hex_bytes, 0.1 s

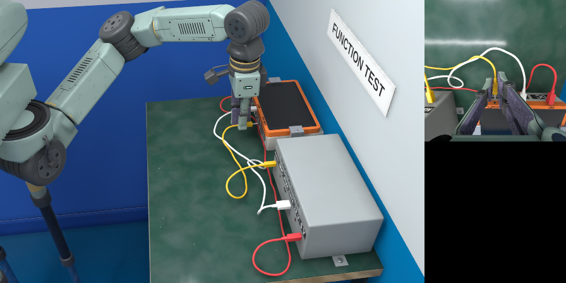R 66 625 790, 0 100 0, -14 0 99, 9. Base. Camera 685, 0 66 75, 100 0 0

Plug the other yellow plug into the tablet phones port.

7D47FA7FF800800800FFF800800800
